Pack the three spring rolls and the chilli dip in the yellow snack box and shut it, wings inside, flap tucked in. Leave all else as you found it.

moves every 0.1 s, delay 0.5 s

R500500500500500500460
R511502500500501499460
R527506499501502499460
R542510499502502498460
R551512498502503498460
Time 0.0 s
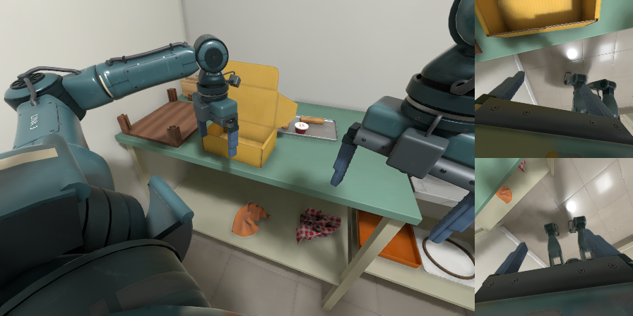C539 R547557293500600499568500427110e596512237 L487580362500600500568500427110e417539336 E547539

R555512498502504497465
R556513499502503497500
R557513499502503497500
R556512498502504497500
R556512498502504497500
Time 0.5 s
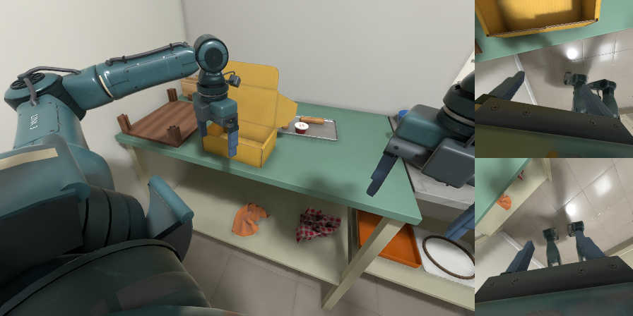C539 R564561292502600501566500425073e603516230 L487580362500600500568500427110e417539336 E547539

R556513498502504497500
R556513499502503497500
R556512499502503497500e506506487
R555512498502504497500
R556512498502504496500
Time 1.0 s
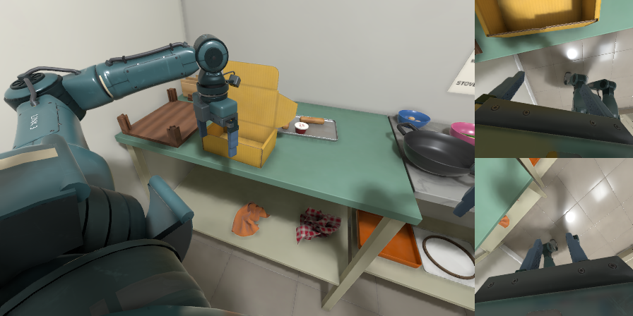C539 R594568291507600505560500420047e612522218 L487580362500600500568500427110e417539336 E547539

R549511499502503497500
R538509499502502498500
R524505499501501498500
R510502500
hold
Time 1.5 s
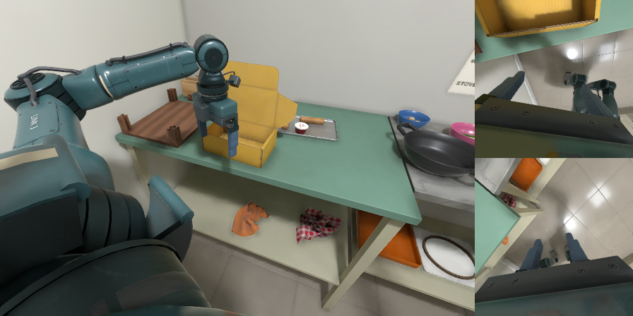C539 R624575290512599508555500416047e615527212 L487580362500600500568500427110e417539336 E547539

R499500500
hold
B502501503
B507504512
B514508524
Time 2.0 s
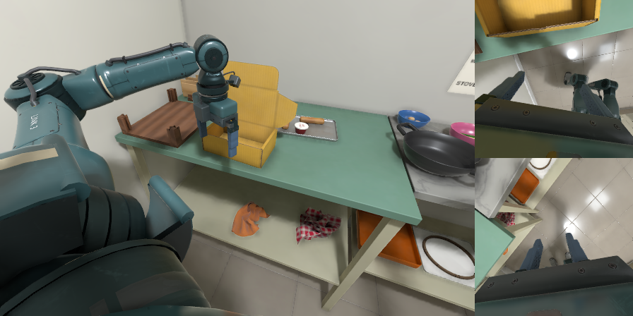C539 R636578290515599509553500415047e615529212 L487580362500600500568500427110e417539336 E547539

B522513536
B528517546
B533521555
B537523563
B540526569
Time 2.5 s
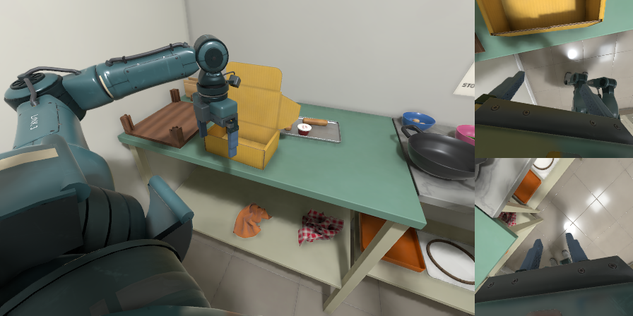C539 R636577290515598509553500415047e615529212 L487580362500600501568500427110e417539336 E547539

B543528573
B544528575
B545529577
B543528575
B542528573
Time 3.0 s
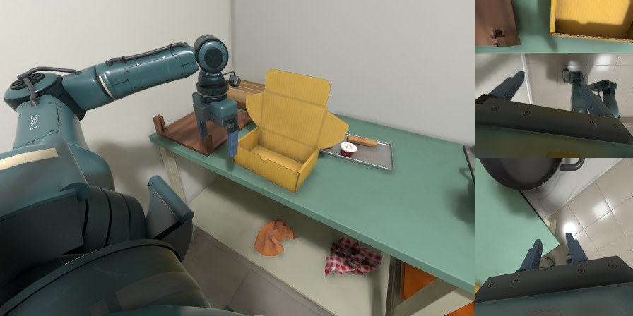C539 R636577290515598509553500415047e615529212 L487580362500600501568500427110e417539336 E547539

B539525567
B535522560
B531519552
B525515542
B519511532
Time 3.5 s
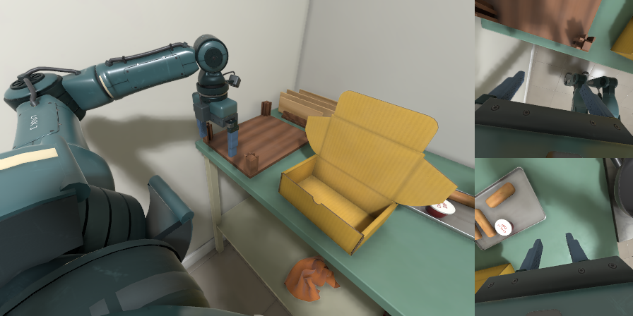C539 R636578290515599509553500415047e615529211 L487580362500600500568500427110e417539336 E547539

B512507521
B505503509
hold
hold
hold
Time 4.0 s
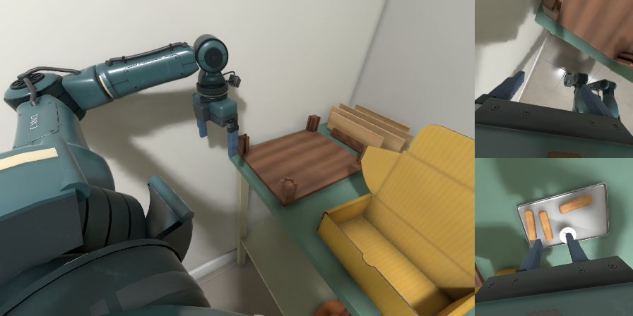C539 R636578290515599509553499415047e615529209 L487580362500600500568500427110e418539335 E547539

hold
hold
hold
E494500
E473501
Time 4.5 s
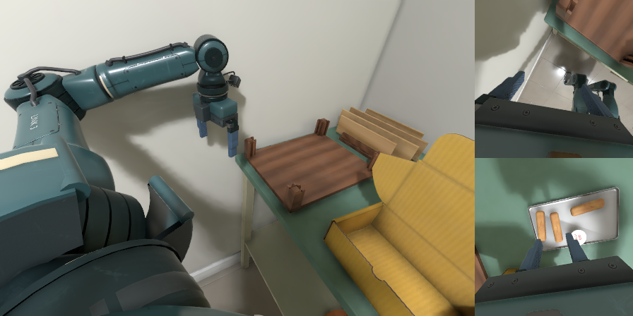C539 R636577290515598509553500415047e615529211 L487580362500600500568500427110e417539336 E547539

E442503
E408504
E381505
E368506
E368506
E383505
E412504
